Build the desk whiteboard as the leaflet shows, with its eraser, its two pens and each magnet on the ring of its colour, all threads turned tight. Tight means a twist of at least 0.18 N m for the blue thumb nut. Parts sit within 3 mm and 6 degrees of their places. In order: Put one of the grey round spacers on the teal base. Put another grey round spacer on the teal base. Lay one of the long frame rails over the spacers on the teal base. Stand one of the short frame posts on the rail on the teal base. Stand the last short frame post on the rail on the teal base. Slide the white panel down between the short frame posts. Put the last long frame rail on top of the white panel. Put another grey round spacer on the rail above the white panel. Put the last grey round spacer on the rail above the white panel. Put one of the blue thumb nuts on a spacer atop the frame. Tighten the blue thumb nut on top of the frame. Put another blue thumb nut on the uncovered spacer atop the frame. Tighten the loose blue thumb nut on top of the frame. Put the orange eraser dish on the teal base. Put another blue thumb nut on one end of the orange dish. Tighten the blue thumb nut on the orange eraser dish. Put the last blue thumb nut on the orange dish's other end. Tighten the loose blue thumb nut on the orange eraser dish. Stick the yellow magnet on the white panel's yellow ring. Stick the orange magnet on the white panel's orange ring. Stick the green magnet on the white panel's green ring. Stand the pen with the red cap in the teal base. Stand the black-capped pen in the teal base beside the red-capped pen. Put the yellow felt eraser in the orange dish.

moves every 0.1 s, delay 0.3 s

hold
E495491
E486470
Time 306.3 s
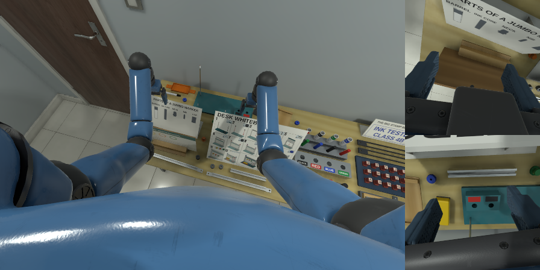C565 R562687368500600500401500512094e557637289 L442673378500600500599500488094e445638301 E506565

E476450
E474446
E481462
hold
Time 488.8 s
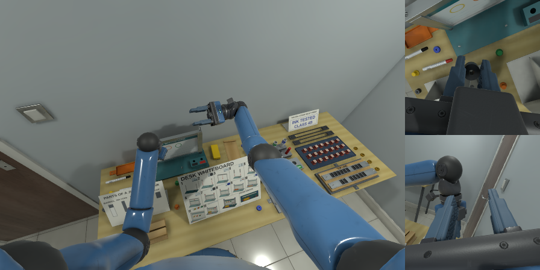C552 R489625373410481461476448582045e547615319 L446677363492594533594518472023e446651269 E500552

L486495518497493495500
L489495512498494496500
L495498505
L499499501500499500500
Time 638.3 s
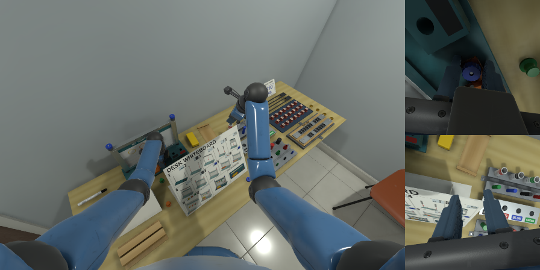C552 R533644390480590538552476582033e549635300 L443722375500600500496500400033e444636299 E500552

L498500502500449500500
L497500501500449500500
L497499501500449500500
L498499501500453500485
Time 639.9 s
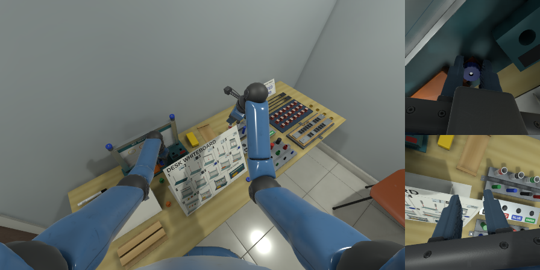C552 R533644390480590538552476582033e549635300 L442722376500600500592500462026e444634302 E500552

L501499497500551500500
L501499497499548500510
L500499498499529500507
L500499499500510500500
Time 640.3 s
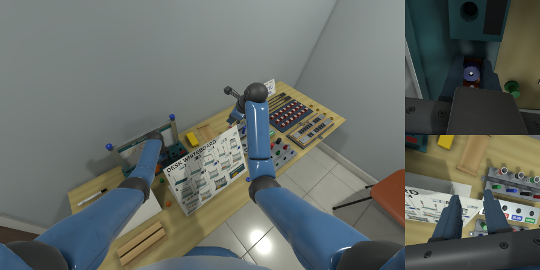C552 R533644390480590538552476582033e549635300 L443722375500600500539501408026e444635300 E500552

hold
L500500499499496500500
L500500501500478500500
L500500502500459500500
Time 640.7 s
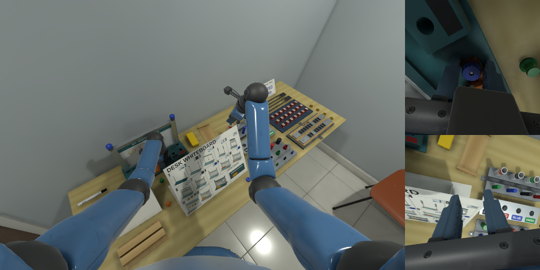C552 R533644390480590538552476582033e549635301 L443722375500600500494500400036e444636299 E500552

L499500502500451500500
L498499503500449500500
L498499503500449500500
L498500502500449500500
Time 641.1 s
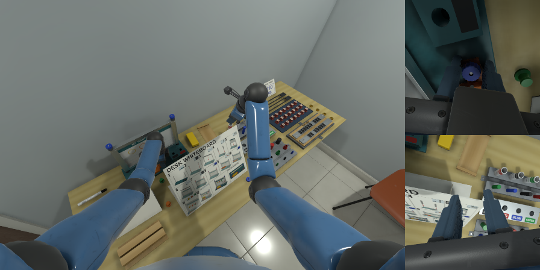C552 R533644390480590538552476582033e549635300 L443722375500600500526500404033e444635300 E500552

L497500501500449500500
L497499501500453500484
L498499500500471500500
L500500499500490500500
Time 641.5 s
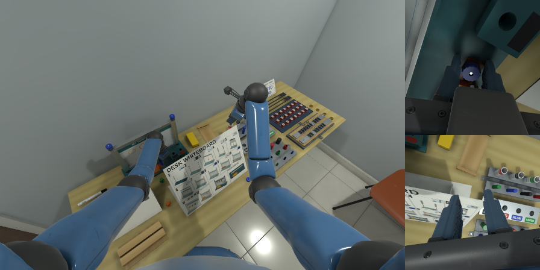C552 R533644390480590538552476582033e549635300 L442722376500600500586500449033e444634302 E500552

L500500499
L500500499500503500500
L501500499500521500500
L503500499500541500500
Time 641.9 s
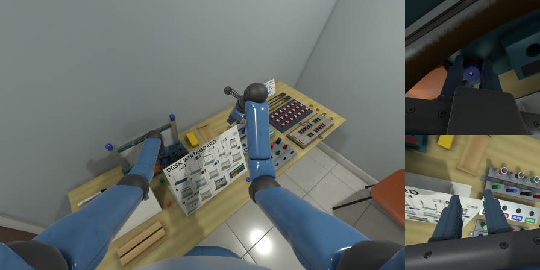C552 R533644390480590538552476582033e549635300 L441722377500600500600500493027e443633302 E500552

L503500498500550500500
L503500498500551500500
L502500497500551500500
L501500497500551500500
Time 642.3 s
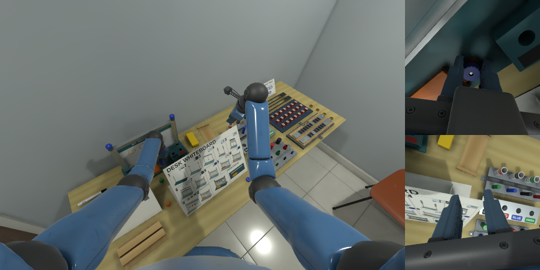C552 R533644390480590538552476582033e549635300 L442722377500600500592500462027e444634302 E500552

L501500497500551500500
L500500497500548500500
L500500498500530500500
hold
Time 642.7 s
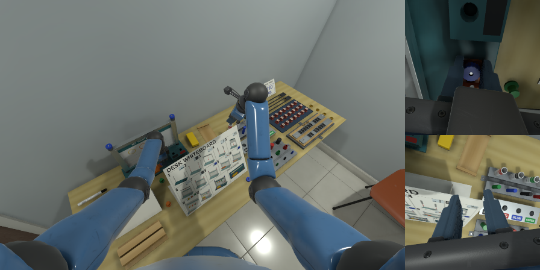C552 R533644390480590538552476582033e549635300 L443722376500600500548500412027e444635300 E500552

hold
hold
L500500500500500500510
L500500500500500500507
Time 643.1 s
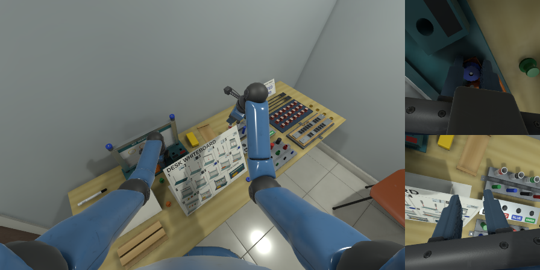C552 R533644390480590538552476582033e549635301 L443722375500600500494500400027e444636299 E500552

hold
hold
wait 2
L500499500500488500500
L499499502500468500500
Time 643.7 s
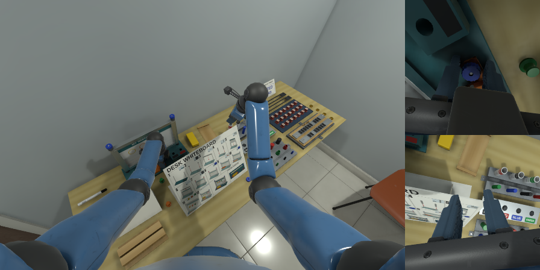C552 R533644390480590538552476582033e549635300 L443722375500600500494500400034e444636299 E500552

L499500503500454500500
L499500503500449500500
L498500502500449500500
L498500502500449500500
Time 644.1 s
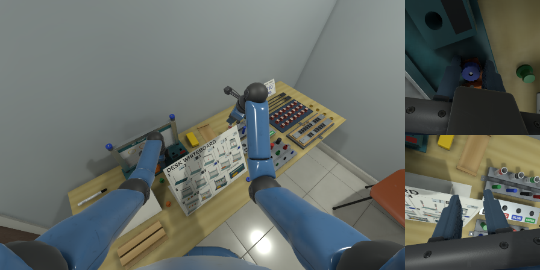C552 R533644390480590538552476582033e549635301 L443722375500600500517500401034e444635300 E500552

L498499501500449500500
L497499501500449500500
L497499500500461500484
L499499500500481500500
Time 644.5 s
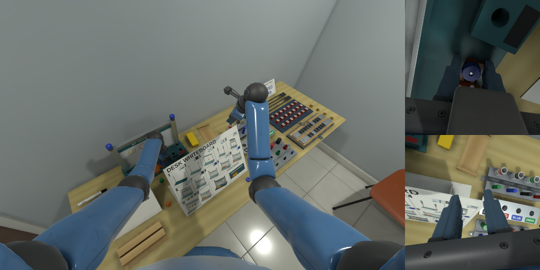C552 R533644390480590538552476582033e549635300 L442722376500600500581500441034e444634302 E500552

L500500500
hold
hold
hold
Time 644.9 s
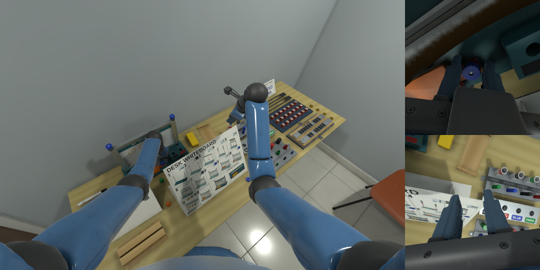C552 R533644390480590538552476582033e549635300 L441722376500600500600500493027e443634302 E500552

L501500500500512500500
L502500500500532500500
L503500499500546500500
L503500499500551500500
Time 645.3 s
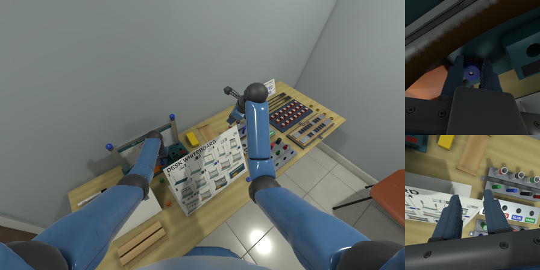C552 R533644390480590538552476582033e549635301 L441722377500600500600500493027e443633303 E500552

L503500498500551500500
L502500498500551500500
L502500497500551500500
L501500497500551500500
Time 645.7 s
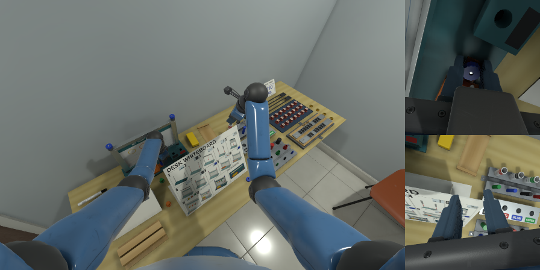C552 R533644390480590538552476582033e549635301 L442722376500600500578500437027e444634302 E500552

L501500498500540500510
L501500499500519500507
L500500500500505500500
hold
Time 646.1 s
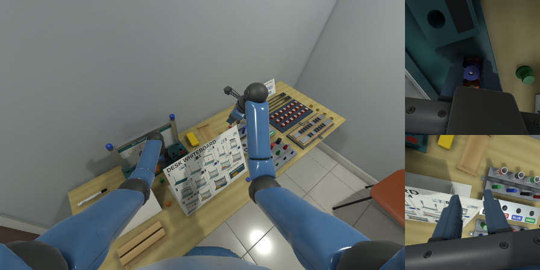C552 R533644390480590538552476582033e549635301 L443722375500600500504500400027e444636300 E500552

hold
hold
L500499500500488500500
L500499501500468500500
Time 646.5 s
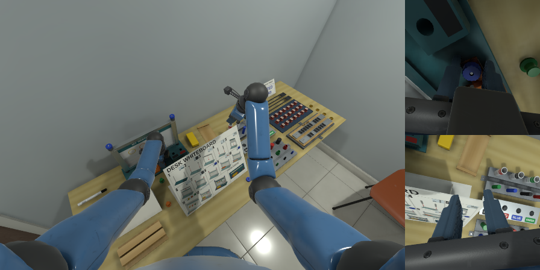C552 R533644390480590538552476582033e549635300 L443722375500600500494500400034e444636299 E500552

L499500503500454500500
L499500503500449500500
L498500503500449500500
L498500502500449500500
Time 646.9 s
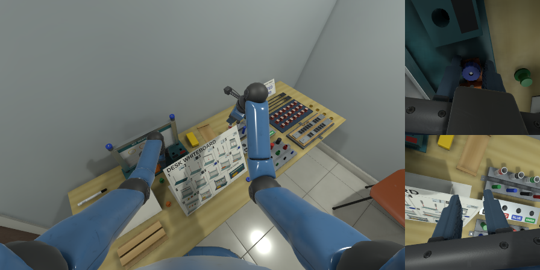C552 R533644390480590538552476582033e549635301 L443722375500600500526500403034e444635300 E500552

L498499501500449500500
L497499501500449500500
L497500500500460500484
L499500500500481500500
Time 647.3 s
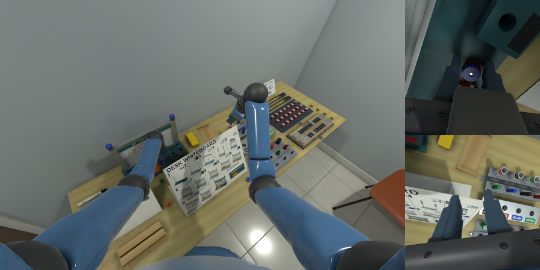C552 R533644390480590538552476582033e549635300 L442722376500600500586500449034e444634302 E500552

hold
L500499500
hold
hold
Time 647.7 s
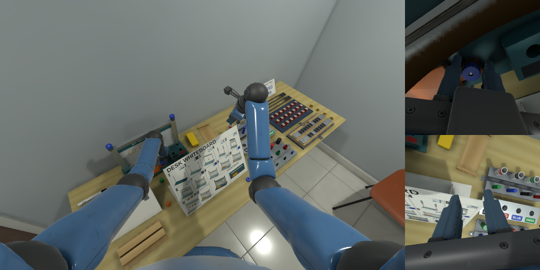C552 R533644390480590538552476582033e549635300 L441722377500600500600500493028e444633303 E500552

L501499500500512500500
L502499499500532500500
L503499499500546500500
L503499498500550500500
L503499498500551500500
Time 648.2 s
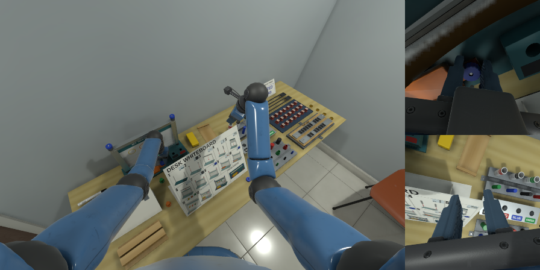C552 R533644390480590538552476582033e549635300 L442722377500600500599500486027e444633303 E500552

L502499497500551500500
L501499497500551500500
L501499497500551500500
L500499498500540500510
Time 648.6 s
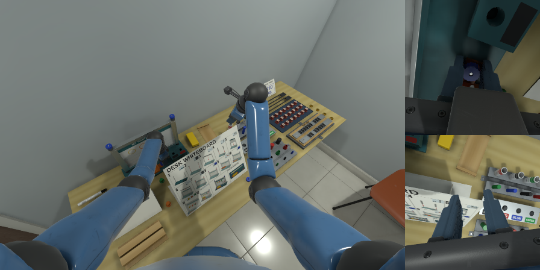C552 R533644390480590538552476582033e549635300 L443722376499600500564500423027e444634301 E500552

L500499499499519500506
hold
hold
L500499500500500500500
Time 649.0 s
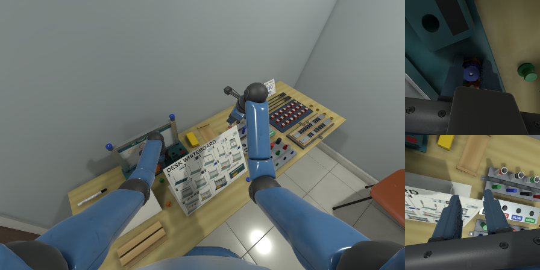C552 R533644390480590538552476582033e549635300 L443722375500600500504500400027e444636299 E500552

hold
L500500500500488500500
L500500501500468500500
L499500502500454500500
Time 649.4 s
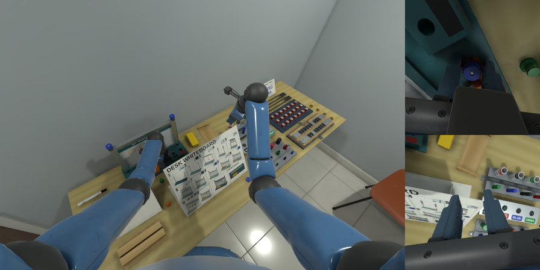C552 R533644390480590538552476582033e549635300 L443722375500600500494500400033e444636300 E500552

L499500503500449500500
L498500503500449500500
L498500502500449500500
L498499501500449500500
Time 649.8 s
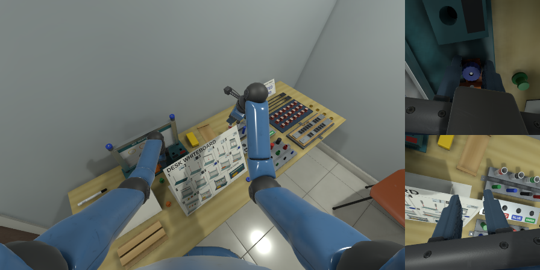C552 R533644390480590538552476582033e549635301 L443722376500600500535500406033e444635301 E500552

L497499501500449500500
L497500500500460500485
L499500500500481500500
hold
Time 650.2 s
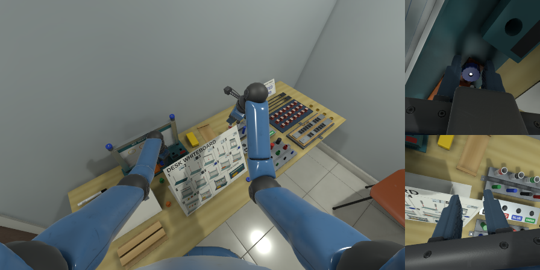C552 R533644390480590538552476582033e549635300 L442722376500600500586500449033e444633302 E500552

L500499500
hold
hold
L501499499500511500500
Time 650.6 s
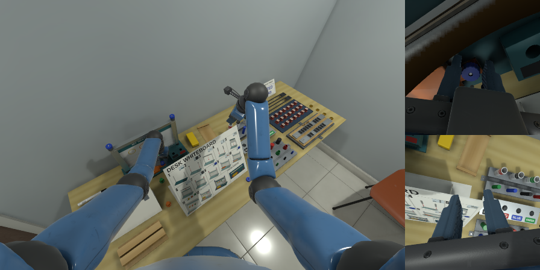C552 R533644390480590538552476582033e549635300 L442722377500600500600500493033e444633303 E500552

L502499499500532500500
L503499498500547500500
L503499498500551500500
L503499498500551500500
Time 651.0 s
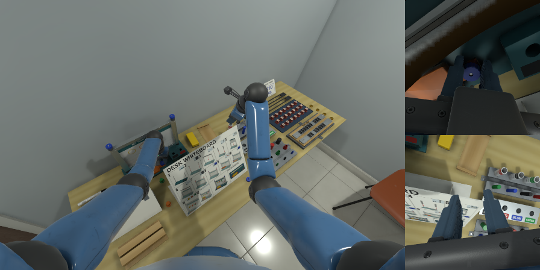C552 R533644390480590538552476582033e549635300 L442722377499600500599501486027e444633303 E500552

L502499497500551500500
L501499497500551500500
L501499497500551500500
L500499498499539500510
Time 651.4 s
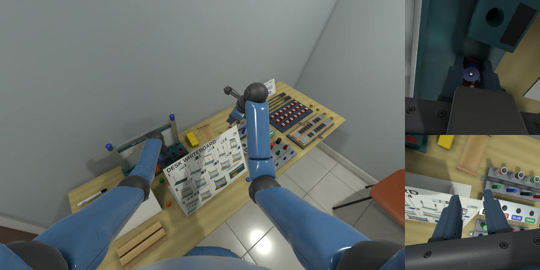C552 R533644390480590538552476582033e549635300 L443722376499600500564500423027e444634301 E500552

L500499499499519500506
L500499500500505500500
hold
hold
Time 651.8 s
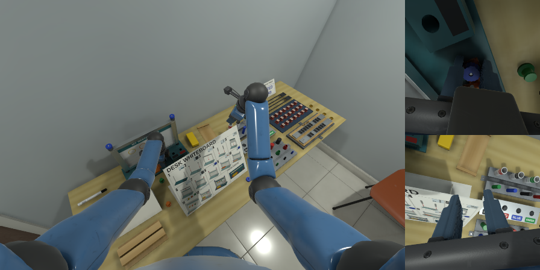C552 R533644390480590538552476582033e549635301 L443722375500600500499500400027e444636300 E500552

hold
L500500500500488500500
L499500502500468500500
L499499503500454500500
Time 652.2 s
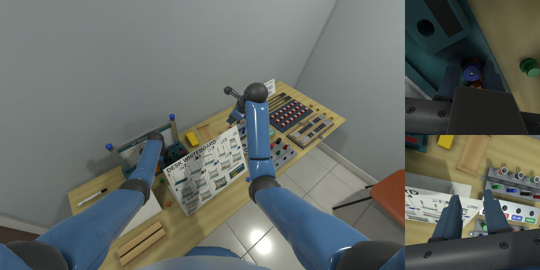C552 R533644390480590538552476582033e549635300 L443722375500600500494500400033e444636299 E500552

L499499503500449500500
L498500502500449500500
L498500502500449500500
L498499501500449500500
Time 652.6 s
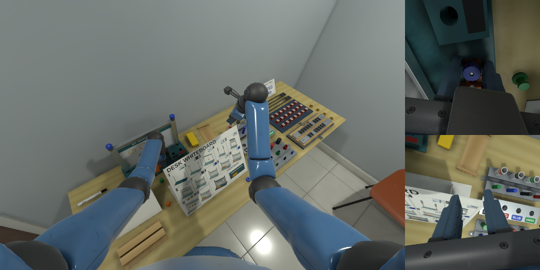C552 R533644390480590538552476582033e549635301 L443722376500600500535500406033e444635301 E500552

L497499501500449500500
L497500500500461500485
L499500500500481500500
hold
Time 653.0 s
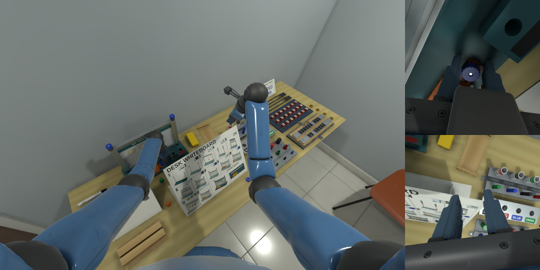C552 R533644390480590538552476582033e549635300 L442722377500600500591500458033e444633302 E500552

hold
hold
hold
L501499500500512500500
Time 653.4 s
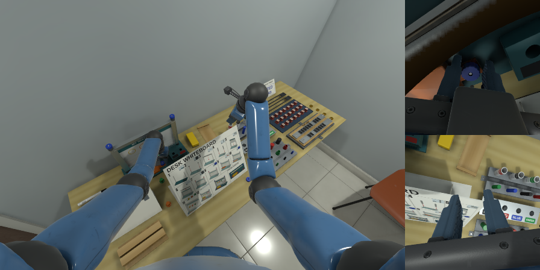C552 R533644390480590538552476582033e549635300 L442722377500600500600500493032e444633303 E500552

L502499499500532500500
L503499499500546500500
L503499498500550500500
L503499498500551499500
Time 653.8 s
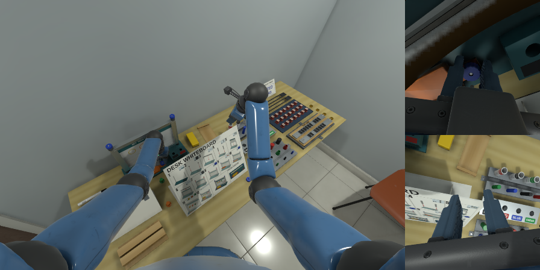C552 R533644390480590538552476582033e549635300 L442722377499600500599501486027e444633303 E500552

L502499498500551500500
L502499497500551500500
L501499497499551500500
L500499498499540500500
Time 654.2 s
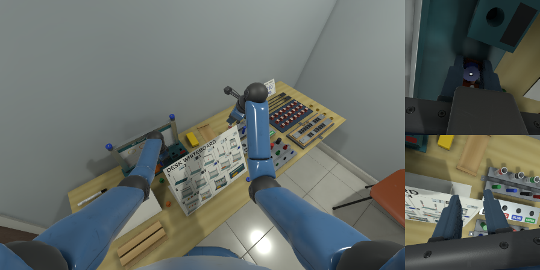C552 R533644390480590538552476582033e549635300 L443722376499600500564500423027e444634301 E500552

L500499499500519500500
hold
hold
hold
